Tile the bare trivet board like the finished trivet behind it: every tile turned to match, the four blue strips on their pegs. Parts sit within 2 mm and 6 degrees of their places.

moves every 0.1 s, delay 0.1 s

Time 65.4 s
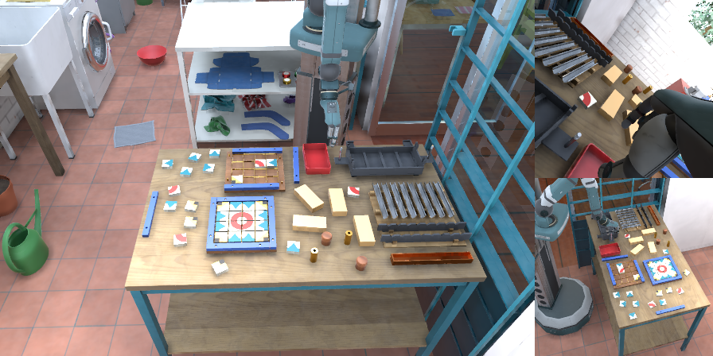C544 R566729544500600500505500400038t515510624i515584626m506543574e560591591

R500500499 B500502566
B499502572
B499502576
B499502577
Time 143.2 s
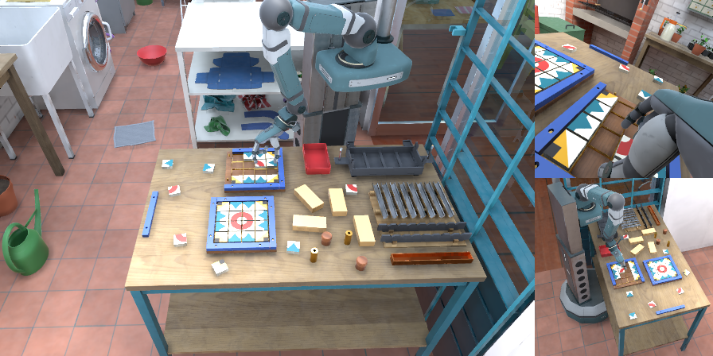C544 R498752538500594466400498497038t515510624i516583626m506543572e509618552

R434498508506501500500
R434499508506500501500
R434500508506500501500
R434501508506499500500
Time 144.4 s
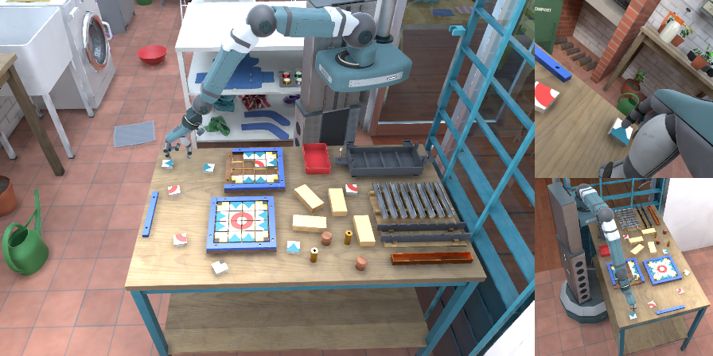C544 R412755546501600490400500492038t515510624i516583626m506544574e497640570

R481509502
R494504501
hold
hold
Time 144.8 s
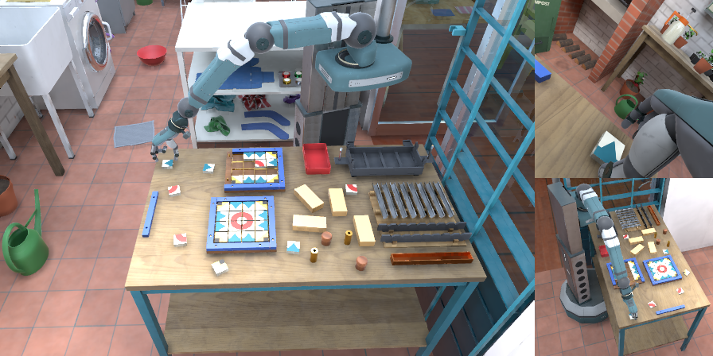C544 R404758547501600492400500491038t515510624i516583626m506544574e497647570

R500506500500500500500t500505500i499495500
R500511501
R501513501
R500510500t500504500i500495500
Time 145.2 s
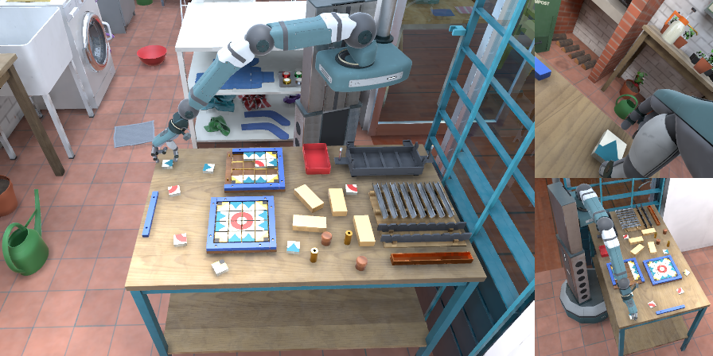C544 R404760547501600492400500491034t515513624i515580626m506544574e497650570

R501507500i500495500
R501504500t500503500i500494500
R500502500t500504500i500494500
Rt500504500i500494500
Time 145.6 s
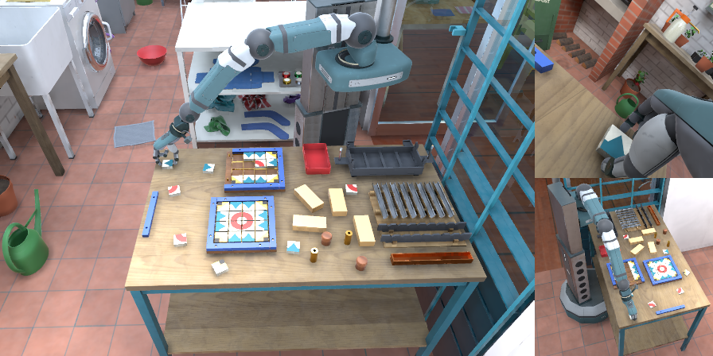C544 R405764547501600492400500491027t515517624i515575626m506544574e497653570

R500500500t500504500i500494500
R500500500499501500500t500501500i500497500
R500500501494509500500t501506499i501494498m500500498
R501500503487517500500t501507499i501493498m500500497
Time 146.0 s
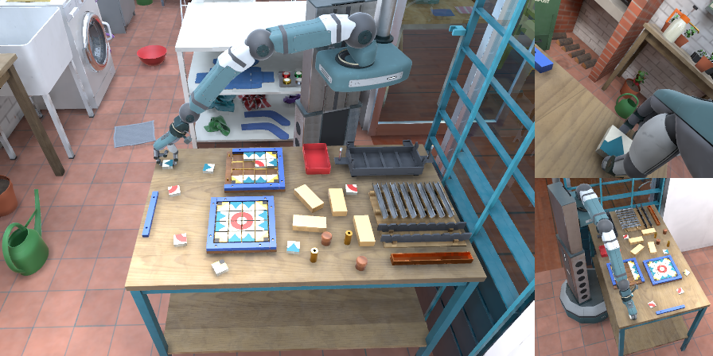C544 R404764547501600491400500493024t515519625i515571626m506544574e497653570

R501501504483522501500t501509498i501492498m500500497
R502501504481523503500m500500497
R502501503481521505500m500500497
R502501502483518505500t500507499i501492499m500500497
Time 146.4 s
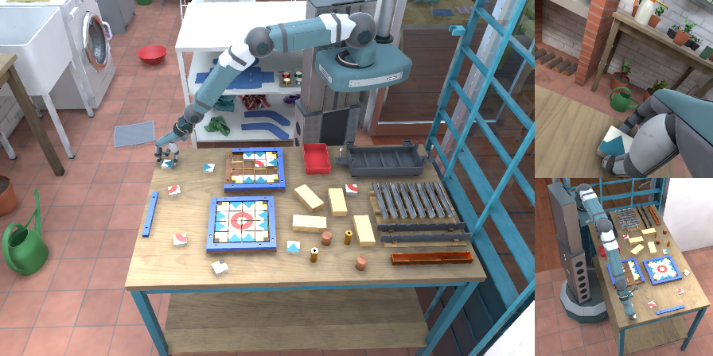C544 R405764547491594467403500524022t515520624i515570625m506544570e497651572

R502501501490510503500
R502499501m500500497
R508489499500500499500
R518480497500499498500
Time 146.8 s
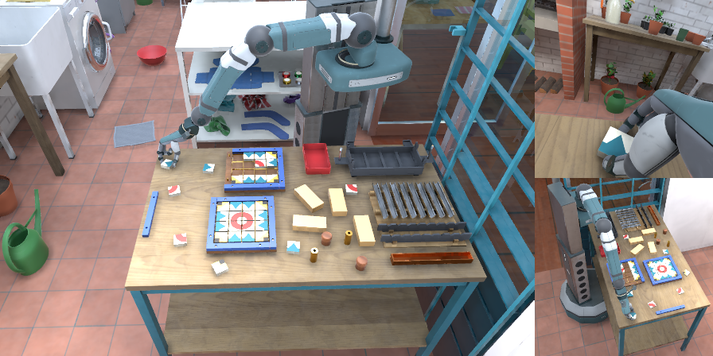C544 R405763548484589458407500536022t515520624i515570626m506544567e497648572

R535478494501497497500t501508499m500501498
R551483492502496496500
R559487490502495495500
R561490489502495495500
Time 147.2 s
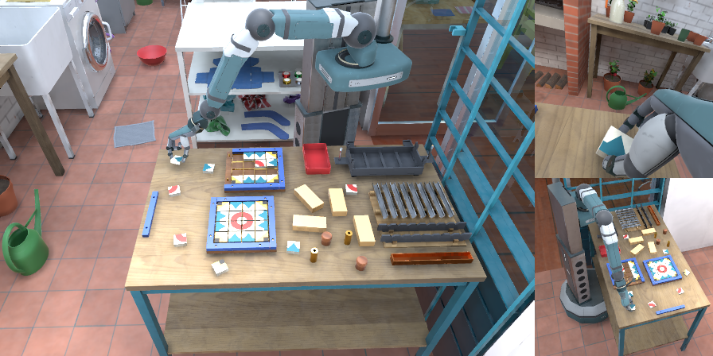C544 R422755546489590458406503533023t515520624i515570626m506545565e499630569

R561492489502494495500
R562493489503494494500
R562495488503493494500
R562496488503493495500
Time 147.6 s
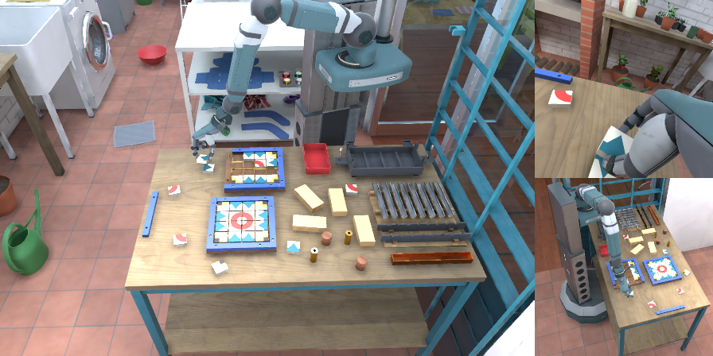C544 R448752542498592461404509525023t515520624i515570626m506545565e504617565

R561496487502492495500
R562496488503492495500
R562498488503491495500
R562500487503490495500
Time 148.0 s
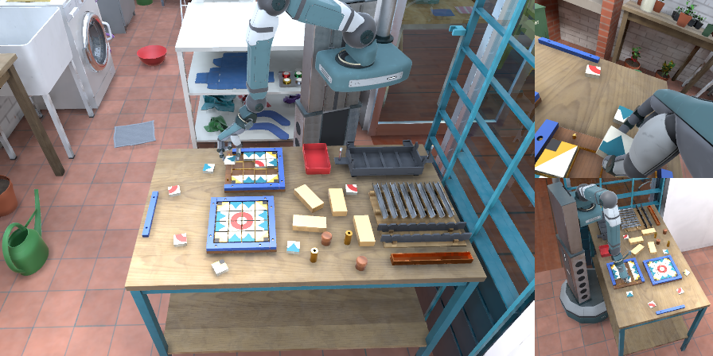C544 R474750539508593465402514515023t515520624i515570626m506545565e509610559

R561501487503489495500
R559503488503489495500
R548507490502491496500
R535509492502493497500
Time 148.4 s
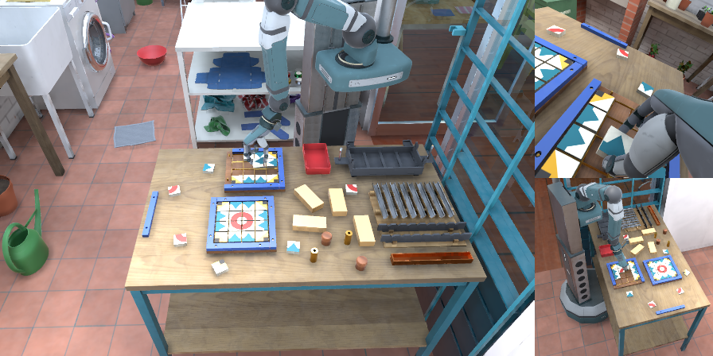C544 R499751535519594471402520501023t515520624i515570626m506545565e514610551

R519507494501496498500
R507502497
hold
hold
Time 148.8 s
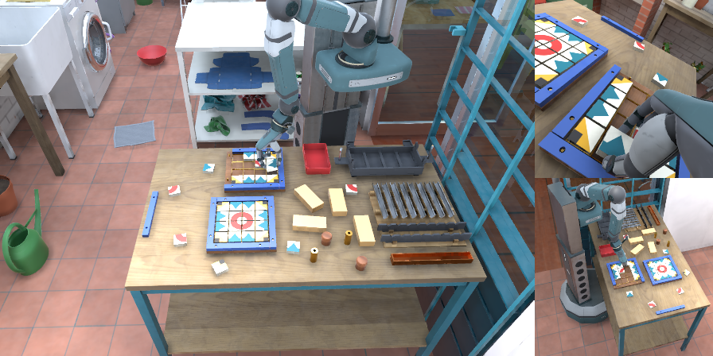C544 R506753534522594473403522496023t515520624i515570626m506545565e515611548

R500503499499501500500
R499505499498502501500
R499507500
R500507500
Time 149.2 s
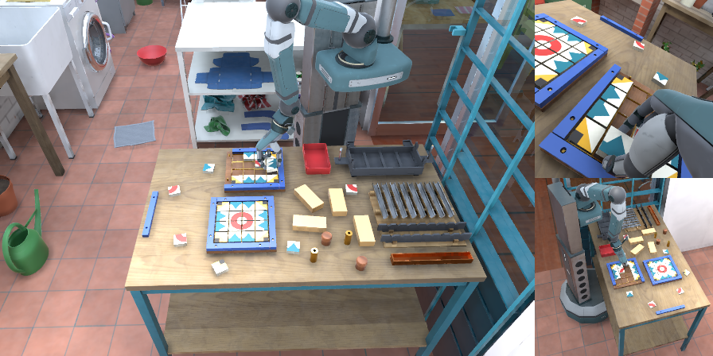C544 R506755533521593471402521497023t515520624i515570626m506545565e514614547

R500508500
R500508500
hold
hold
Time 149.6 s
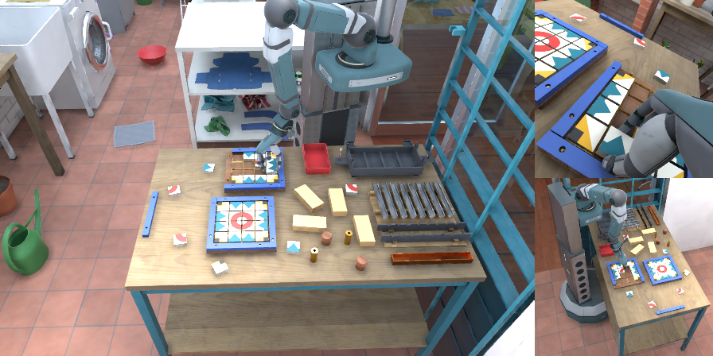C544 R506758533521593471402521497023t515520624i515570626m506545565e512617546

R500500501
hold
Rt501506500i500494499
R500500500t500502500i500498500
R500501500t500499500i500501500
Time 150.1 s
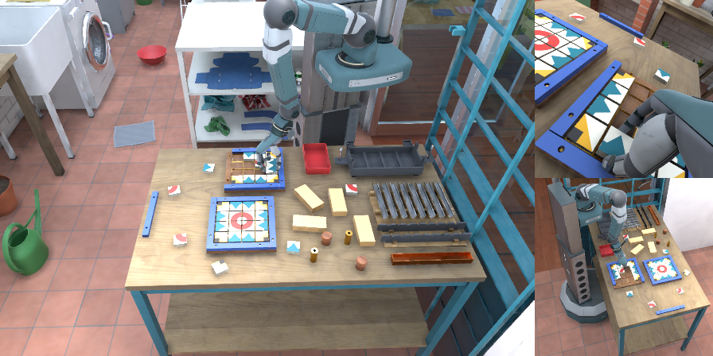C544 R506758533521593471402521498023t515519624i515570626m506545565e512617547

Rt500497500i501503500
R499499500t500495500i501505500
R491490498t500489500i500513500m500499504
R481481495501499501500t500493500i499511500m500499507
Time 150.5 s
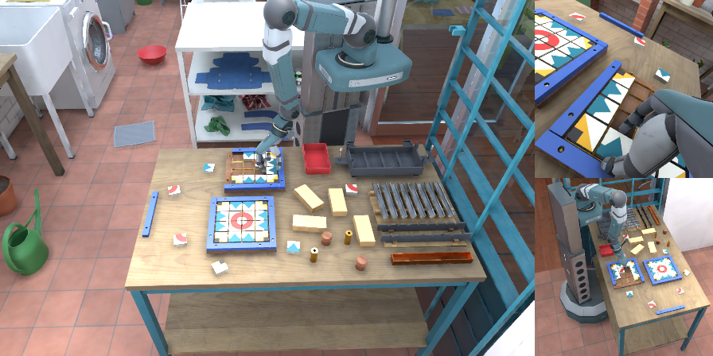C544 R506758533521593471402521498028t515517624i516574626m506545565e512617547

R463482490502497503500i499507500m500499507
R448489486502496504500m500500505
R439494484503495505500m500500503
R437497485503495505500i500499499m500500502
